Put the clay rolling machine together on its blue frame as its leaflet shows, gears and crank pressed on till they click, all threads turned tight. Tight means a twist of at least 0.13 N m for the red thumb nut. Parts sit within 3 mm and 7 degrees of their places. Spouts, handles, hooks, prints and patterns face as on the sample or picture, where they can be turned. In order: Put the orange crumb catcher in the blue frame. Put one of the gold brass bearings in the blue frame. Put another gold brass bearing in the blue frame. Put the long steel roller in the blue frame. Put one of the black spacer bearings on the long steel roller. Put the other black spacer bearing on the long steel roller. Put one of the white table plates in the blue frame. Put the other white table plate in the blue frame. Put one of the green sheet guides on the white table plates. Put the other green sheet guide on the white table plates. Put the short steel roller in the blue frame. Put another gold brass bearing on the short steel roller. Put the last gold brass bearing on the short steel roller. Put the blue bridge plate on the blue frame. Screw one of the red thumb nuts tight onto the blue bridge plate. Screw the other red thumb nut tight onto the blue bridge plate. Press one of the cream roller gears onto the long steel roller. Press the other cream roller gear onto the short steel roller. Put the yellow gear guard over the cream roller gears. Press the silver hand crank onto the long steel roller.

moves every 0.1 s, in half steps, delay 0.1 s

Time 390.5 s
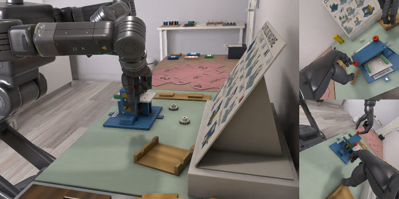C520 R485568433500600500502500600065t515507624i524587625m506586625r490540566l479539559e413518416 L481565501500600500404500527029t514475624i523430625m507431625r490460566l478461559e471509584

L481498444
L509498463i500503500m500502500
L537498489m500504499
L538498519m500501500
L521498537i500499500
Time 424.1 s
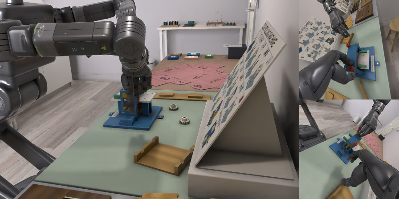C520 R485568433500600500502500600065t515507624i524587625m506586625r490540566l479539559e413518416 L483565496500600500471500596029t515475624i523432626m506431625r490460566l479461559e470508598

Li500506500m500504500
Lt500496500i500506500m500504500
Lt500496500i500507499m500504500
Lt500496500i500501499m500504500
Lt500501500m500505500
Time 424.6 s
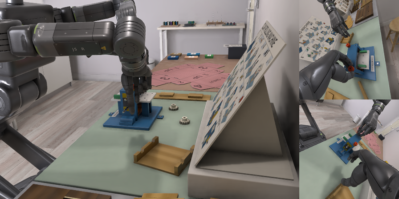C520 R485568433500600500502500600065t515507624i524587625m506586625r490540566l479539559e413518416 L483565496500600500471500596016t515469625i524439626m506438625r490460566l479461559e470508598

hold
Lt500498500i500501500m501500500
Lt501486496i499507498m500504497r500500499l500500499
Lt502476491i498512496m499509495r500500497l500500497
Lt502475491i498513496m499511495l501500497
Lr500500497
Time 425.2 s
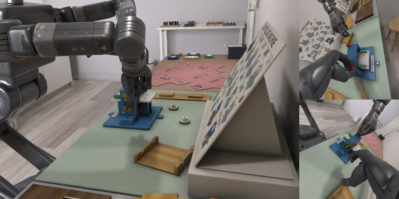C520 R485568433500600500502500600065t515507624i524587625m506586625r490540566l479539559e413518416 L483565497500600500471500596011t515466624i524439625m506441624r490460563l479461557e470508598

Lt503478492m500509496r500500497l501499498
Ll500500498
Lt503477491i497513495r500500497l500500498
Lr500500497l500500498
L498498501500512500500
L498498501500536500500r500499498l500499498
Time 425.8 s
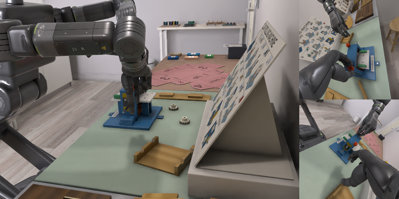C520 R485568433500600500502500600065t515507624i524587625m506586625r490540566l479539559e413518416 L483565497500600500472500596011t515466624i524439625m506441624r490460559l479460553e470509598

L498498501500542500500
L498496501500524500500
Lt500475489i498515494m500509496r499499499l500499499
Lt499471487i498517493m500510495
Lt500469486i497518493m500511495r499499499
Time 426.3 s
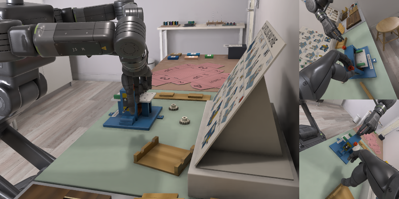C520 R486568433500600500502500600065t515507624i524587625m506586625r490540566l479539559e413518416 L483565497500600500493500600011t518466624i524438625m506442624r490458557l478459551e470512598

L496498501500506500500t499469486r500499499
L496496501500520500500
L496496501500524500500r500499499e501508492
hold
hold
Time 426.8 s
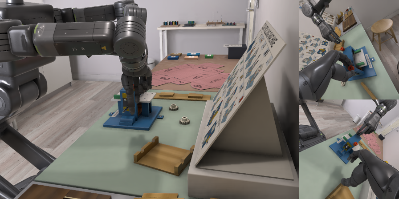C520 R486568433500600500502500600065t515507624i524587625m506586625r490540566l479539559e413518416 L483565496500600500505500600011t519466624i523438625m507442624r490457556l478458551e471513597

hold
Lt497469486
L496498501500508500500
L496498501500520500500
L496498501500524500500t496469485m499510495
hold
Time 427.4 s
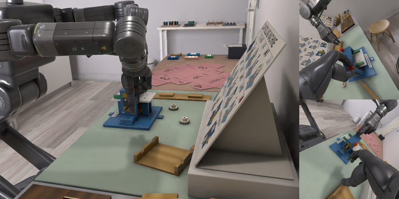C520 R486568433500600500502500600065t515507624i524587625m506586625r490540566l479539559e413518416 L483565496501600500513500599011t518466624i523438626m507443624r490457556l478458551e471515596

hold
hold
L496496501500516500500
L496496501500526500500
L493496501500520500500t496470486i498520492m500508496
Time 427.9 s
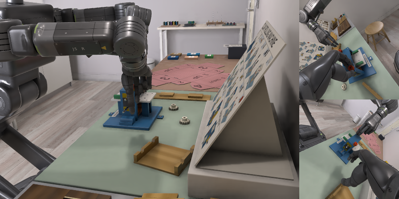C520 R486568433500600500502500600065t515507624i524587625m506586625r490540566l479539559e413518416 L483565496500600500523500597010t517465624i523437626m506444624r490457556l478458551e471517594

L493496501
hold
hold
L493496501501516502500
L493496501501526502500
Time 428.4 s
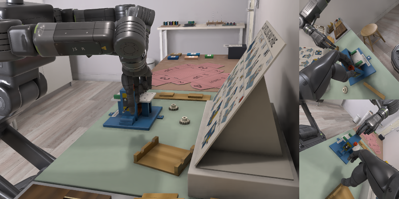C520 R486568433500600500502500600065t515507624i524587625m506586625r490540566l479539559e413518416 L483565496501600500530500595010t517465624i524437626m506444624r490457556l478458551e471518593

L493496501500520500500
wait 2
Lt496478491i498515495m500505498
Lt498492497i499505498m500502499
Lt500501500i500499500m500499500
Lt499501500i500499500m500498500
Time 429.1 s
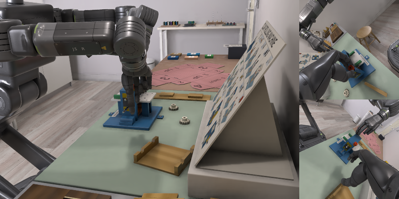C520 R486568433500600500502500600065t515507624i524587625m506586625r490540566l479539559e413518416 L483565496501600500540500592010t519466624i524437626m506445624r490457556l478458551e471519591

Lt499501500i500498500m500497500
Lt499501500i500498500m500496500
Lt498505500i500495500m501491501r500501501l500501501
Lt497508500i500495500m501486501r500503503l500501504
Li500497500m501487501r500502506l500501503
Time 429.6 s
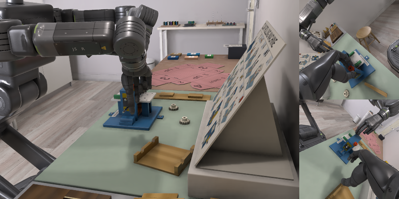C520 R485568433500600500502500600065t515507624i524587625m506586625r490540566l479539559e413518416 L482565496500600500541500591024t517472624i524431626m506436625r490459557l478459552e471519591

Lt498503500m500494501r500501504l501501505
Lm500500501r500500503l501501504
Lm500502500r500500502l501501504
Li499501500r500500502
Lr500500502
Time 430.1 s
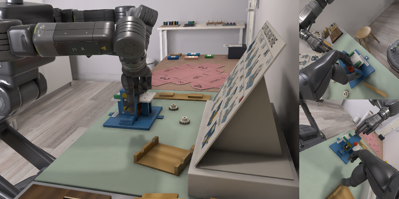C520 R485568433500600500502500600065t515507624i524587625m506586625r490540566l479539559e413518416 L482565496500600500541500591029t515475624i523431626m506431625r490460564l479461559e471519591

Lr500500502l500500501
Lr500500502
Rt500498500i499503501m500495499 Lr500500502
Rt500492501i496509501m499479491
Rt501486500i494515500m499464472
Rt500484499i493514498m500465460
Rt500489498i495509498m501479461
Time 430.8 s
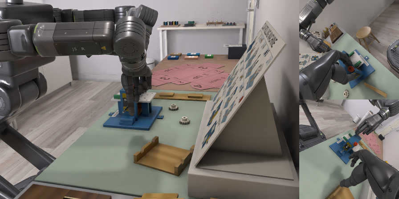C520 R485568433500600500502500600068t515493625i518602625m505551598r490540566l479539559e413518416 L483565496500600500541500591029t515475624i523431626m506431625r490460566l479461559e471519591

hold
Rm501499491
Rm500500497
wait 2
R505490506500506500500t500503501i500491502 L500484503
R514484514500512500500t500509502i500485502 L500470503
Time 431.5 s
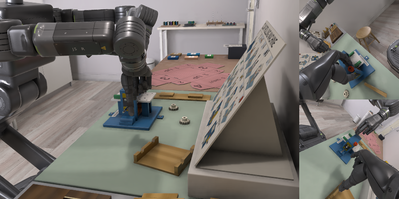C520 R486568433500600500503500600071t515488623i515605624m506544575r490540566l479539559e413518417 L483565496500600500541500591029t515475624i523431626m506431625r490460566l479461559e471519591

R527492525502522499500t500511501i500484501 L495456504500496500500e500474503
R539504533502530499500t500511500i500488500 L490452510500492500500e499468511
R544510537502534499500t500510500i500489500 L482460519500482500500
R544512537500536497500t500511500i500488500 L473474527500470500500
R542516538500536497500t500512500i500488500 L469488532500464500500
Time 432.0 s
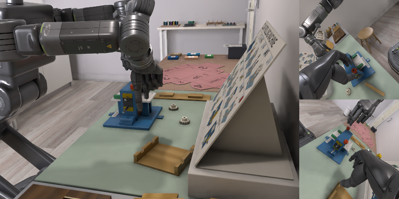C520 R495569440500600501527499596045t515503624i515583626m506544575r490540566l479539559e415519419 L480555499500600500531500595029t515475624i523431626m506431625r490460566l479461559e470511597

R544514537502536499500t500511500i500490500 L468498533500464500500
R546516535502536499500t500510500i500495500 L468504530500464500500
R546518535502536496500t500509500i500496500e515502516 L468506530498464501500e488474543
R544518537502536496500t500501499i500496499 L466508532498464501500
R544514537500536497500t501511498i501485497m500500498r500500498l500501499 L466510532500464500500
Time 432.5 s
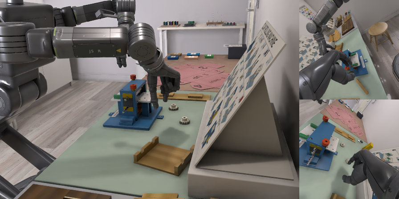C520 R508574450502600502558497581023t515519625i515572626m506544575r490540566l479539559e419520423 L472555507500600500497500600029t515475624i523431626m506431625r490460566l479461559e466505610

R544518537502536499500t500503500i499500500m500500499r499500500l500500501 L468514530501464502500
R543518535502536499500t500507499i500495499l501500500 L469516529501464502500
R543520535500536497500t500499501i499507501m500500501r500500501l500500501 L468524528500466500500
R542518533502532496500 L471530525500470500500e496500511
R530520525502524499500 L482532516500480500500e500504503
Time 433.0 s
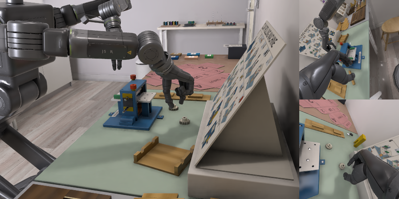C520 R521580460504600502582496557016t515524624i515567625m506544574r490540566l479539559e426521430 L463561515500600500465500594029t515475624i523431626m506431625r490460566l479461559e464503616

R517518515500516500500 L492528506
R508510507 L496516501
R501502502499502498500 L497504500
hold
hold
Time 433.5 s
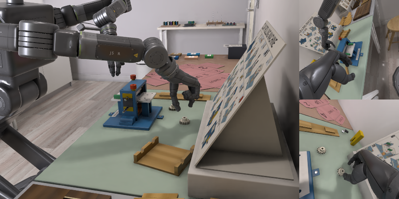C520 R525583462504600502587495549019t515523624i515570625m506544574r490540566l478539560e427521433 L462566516500600500459500591029t515475624i523431626m506431625r490460566l479461559e464504616

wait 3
L499498498
hold
L497498500
hold
hold
R497512500
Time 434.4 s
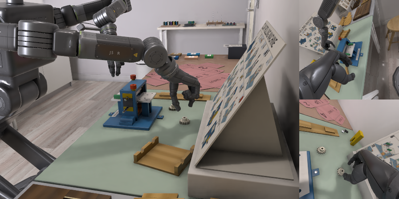C520 R524583462504600502587495549019t515523624i515570625m506544574r490540566l478539560e427522433 L462566516500600500460500591029t515475624i523431626m506431625r490460566l479461559e464504616

R497526500e502514506
R497532502e503516508
R498528501502500499500e503518508
R497528500
R497522500
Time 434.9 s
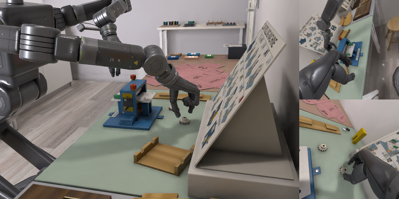C520 R524591462504600503587495549019t515523624i515570625m506544574r490540566l478539560e428526434 L462566516500600500460500591029t515475624i523431626m506431625r490460566l479461559e464504616

R497512502
R498502501
hold
hold
Rt500504500i500498500
Rt500506500i500496500
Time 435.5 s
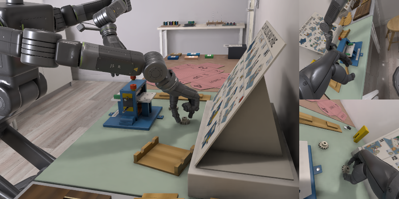C520 R524593462505600503587494549018t515524624i515570625m506544574r490540566l478539560e428527434 L462566516500600500460500591029t515475624i523431626m506431625r490460566l479461559e464504616

Rt500506500
Rt500505500i500496500
Rt500504500i500496500
Rt500504500i500496500
Rt500504500i500496500
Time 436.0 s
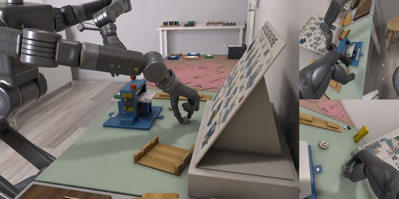C520 R524593462505600503587494549007t515532625i515564625m506544574r490540566l478539560e428527434 L462566516500600500460500591029t515475624i523431626m506431625r490460566l479461559e464504616

Rt499504500i500496500
Ri500498500
Rt501506498i501495498m500500499l501500499
Rt502511496i502489496m500500497r500500497l501500497
Rt502516494i502485495
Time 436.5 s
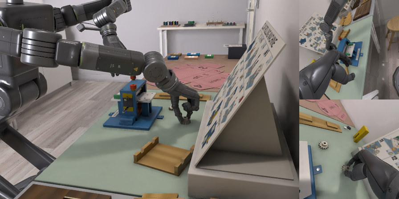C520 R524593462505600503587494549004t515533625i516562625m506544573r490540565l479539559e428527434 L462566516500600500460500591029t515475624i523431626m506431625r490460566l479461559e464504616

Rm500500497r500500497
Rt502517494i502487496m500500497r500500497l501500498
Rm500500497l501501498
Rm500500497r500500497l501501498
Rm500500497r500500497l500500498
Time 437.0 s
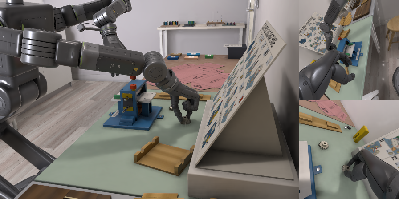C520 R524593462505600503587494549004t515533624i516561625m506544568r490540560l479540555e428527434 L462566516500600500460500591029t515475624i523431626m506431625r490460566l479461559e464504616

Rl501498500
hold
Rm500500499
Rl501499501
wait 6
R498490501
R497482500
R490472497
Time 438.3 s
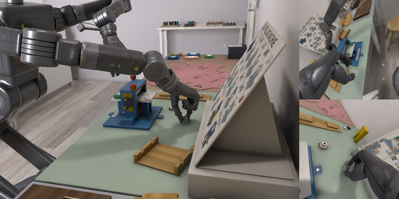C520 R524592462505600503587494549004t515533624i516561625m506544566r490540559l480538555e428526434 L462566516500600500460500591029t515475624i523431626m506431625r490460566l479461559e464504616

R481468495503502500500
R461468482507504502500
R442474475510506503500
R427478468512506503500e442474433
R420478466514506504500
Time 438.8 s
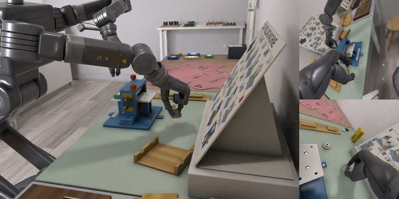C520 R513585458503599509589493545004t515533624i516561625m506544566r490540559l480538555e417519421 L462566516500600500460500591029t515475624i523431626m506431625r490460566l479461559e464504616

R413478464515506503500
R410478464515508503500
R409478462517508505500
R410480464518508506500
R418484467523510507500e419504462
